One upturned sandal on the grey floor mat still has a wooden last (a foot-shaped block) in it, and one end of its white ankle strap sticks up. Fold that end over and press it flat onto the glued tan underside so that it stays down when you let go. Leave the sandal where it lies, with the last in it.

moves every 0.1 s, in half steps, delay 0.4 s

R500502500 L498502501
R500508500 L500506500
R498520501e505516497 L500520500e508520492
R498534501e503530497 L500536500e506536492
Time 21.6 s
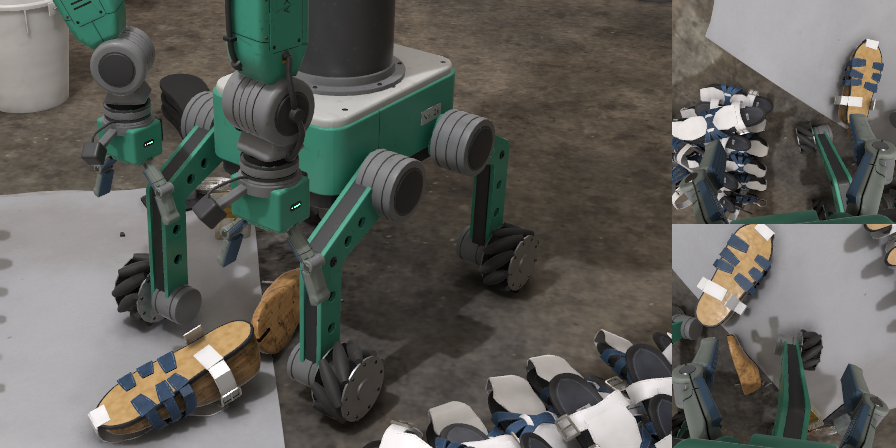C528 R428676593500600500421500561116e395545602 L480661520500600500421500561116e485523527

R498540501e503538495 L498542501e506542492
R499532498e503528495 L498530501e506530492
R500518500 L498516501
hold
L498500499
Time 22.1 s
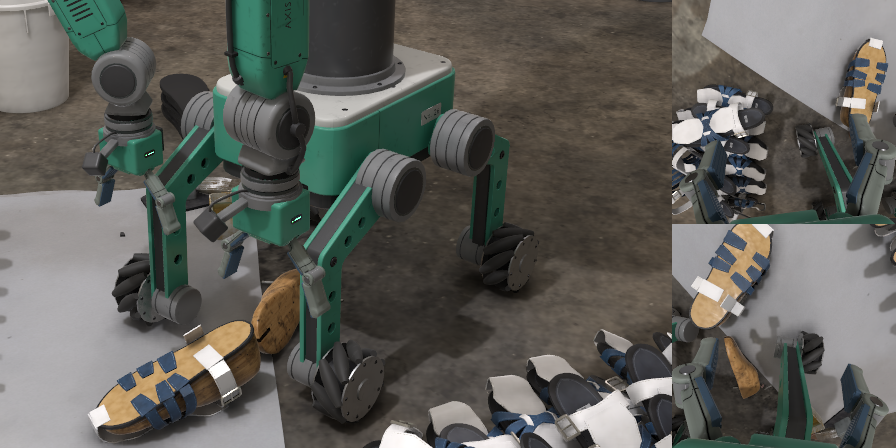C528 R428681594500600500421500561116e395549602 L480666520500600500421500561116e485527527

L500502500
hold
hold
hold
hold
hold
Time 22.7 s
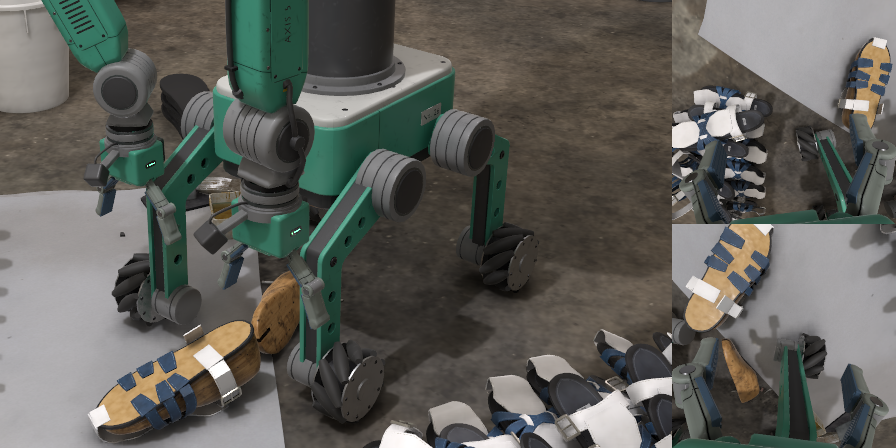C528 R428684593500600500421500561116e395553602 L480669520500600500421500561116e485531527

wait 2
R509510489495492497460
R521518480488484495460
R530526471483476492460
R533528470479472491460
R534532466479470491460
R537534467478470489460
R535536468478472489460
R533538470477472490460
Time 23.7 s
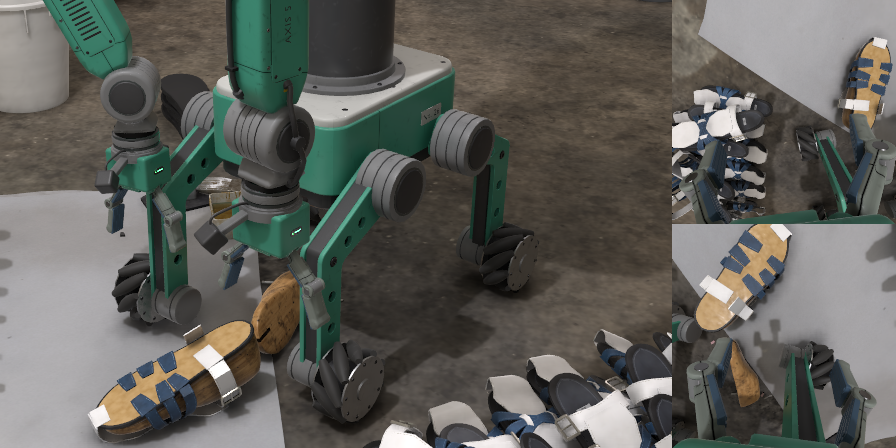C528 R432687590503600494415506553086e396556603 L480669520500600500421500561116e485531527

R531542471477470492460
R528542474479472491460
R521538480481476493473
R513532488486482493500
R507520494491490496500
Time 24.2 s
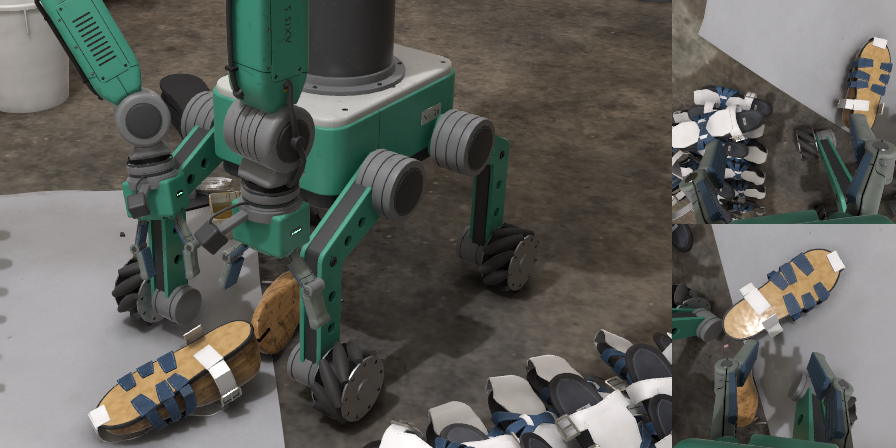C528 R441695581515596477406521526043e397569610 L480669520500600500421500561116e485531527

hold
hold
hold
hold
hold
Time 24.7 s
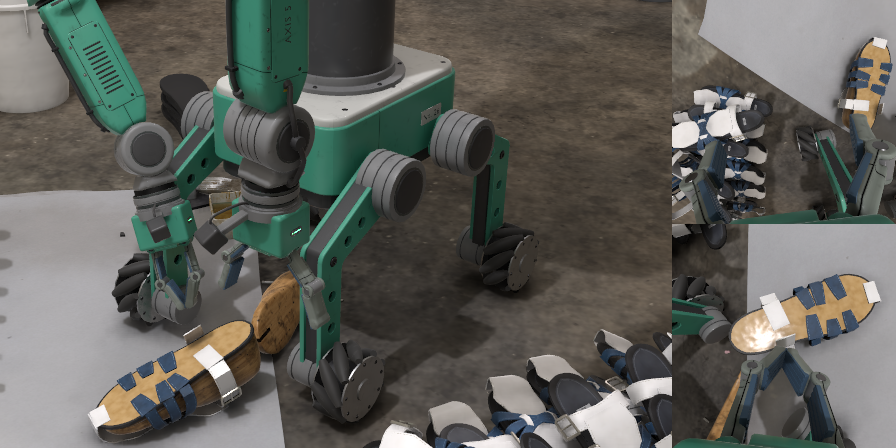C528 R446704577525591468404528505000e400580618 L480669520500600500421500561116e485531527

hold
hold
R500504500
hold
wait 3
Re507492488
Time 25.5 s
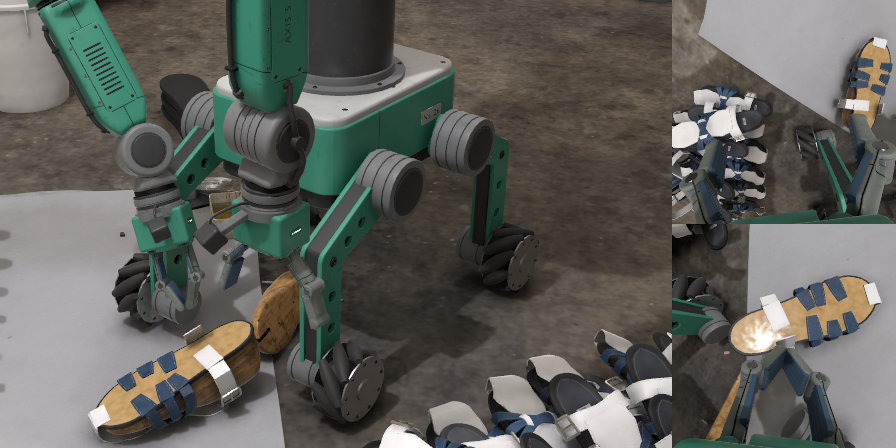C528 R446704577526591468404528504000e399581618 L480669520500600500421500561116e485531527

Re512488482
Re515486479
R501508498
R505528488
R511542478
R517542472
R515532471
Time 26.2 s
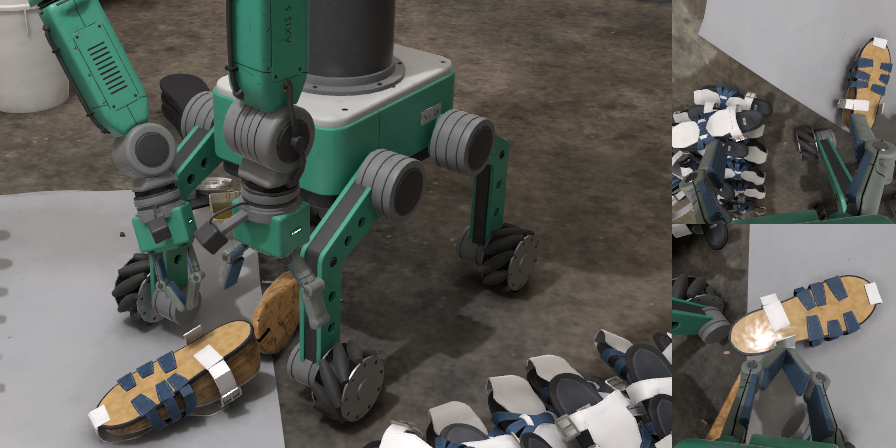C528 R447704577526591468404529504000e401580617 L480669520500600500421500561116e485531527

R515524473
R511520480
R507518488
R501518498
R498516501
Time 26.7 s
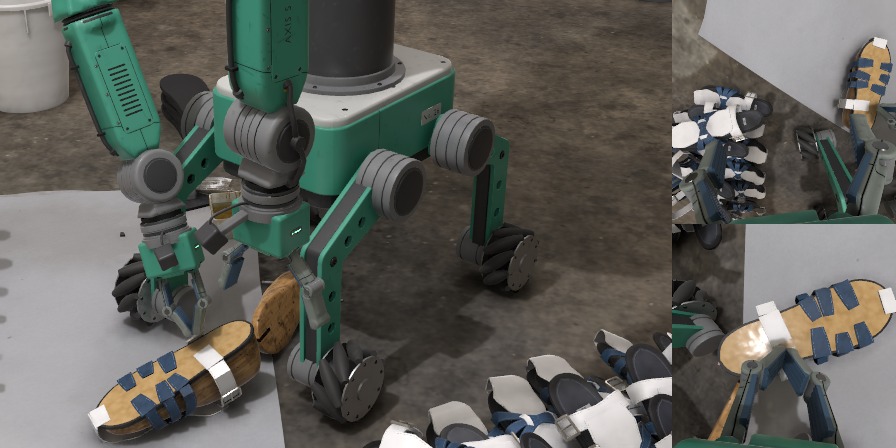C528 R449712572526591468404529504000e413587618 L480669520500600500421500561116e485531527

R498520501500500500500
R498520501
R498520501
R498522501
R498524501
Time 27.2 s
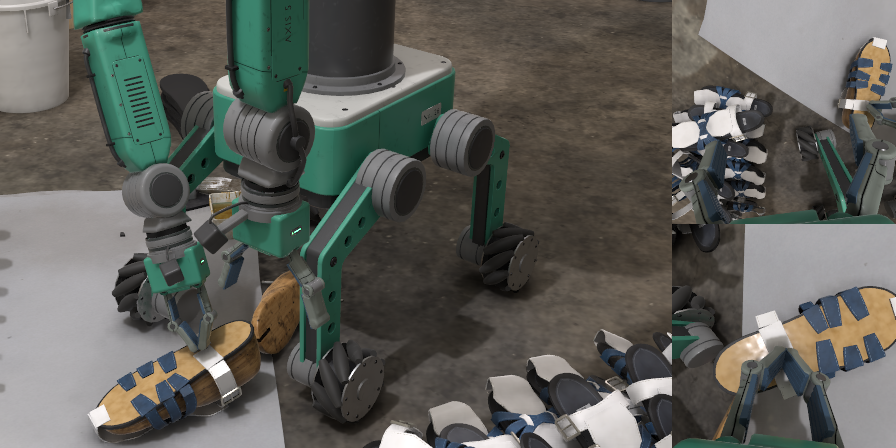C528 R451715569526591468404529504000e420590619 L480669520500600500421500561116e485531527

hold
R498524501
R498526501
hold
hold
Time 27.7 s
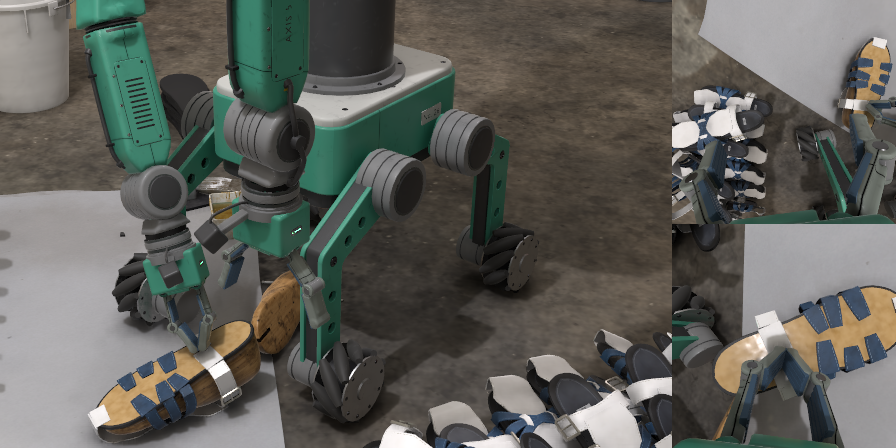C528 R451715569527591469405529504000e421591619 L480669521500600500421500561116e485531527

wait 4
R498508501
R498486501497500503540
R500452500498500501540
R500420500498500501540e436412439
R496402501500500500540e439396434
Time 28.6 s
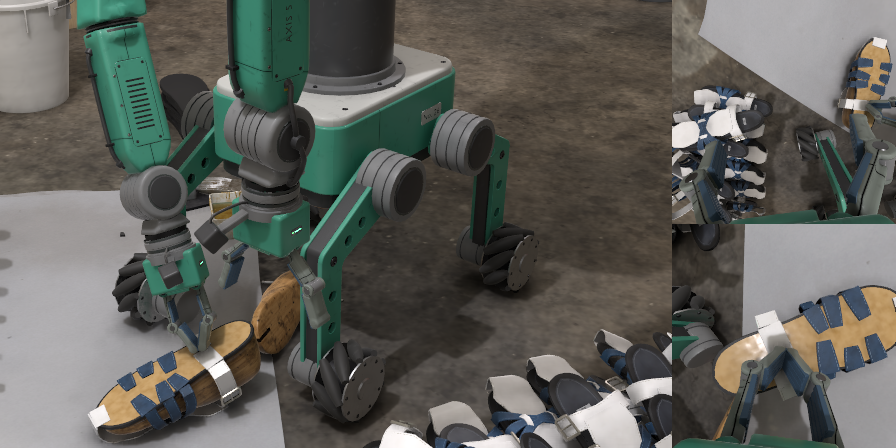C528 R451715569527591469405530504000e422591619 L480669521500600500421500561116e485531527

R499398502500500500540
R499408502502500499540
R499428502501500498540
R498458501501500498540
R498486501500500500540
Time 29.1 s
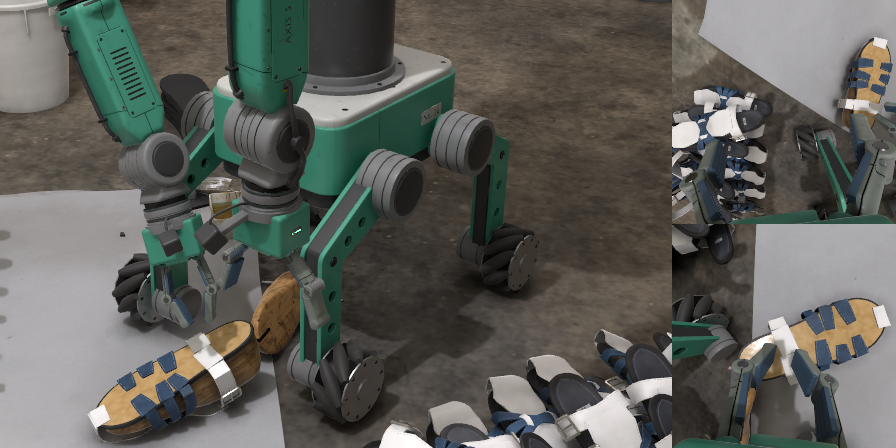C528 R451701568526591467404528504034e409576609 L480669520500600500421500561116e485531527

R500500500500498500536
hold
hold
hold
hold
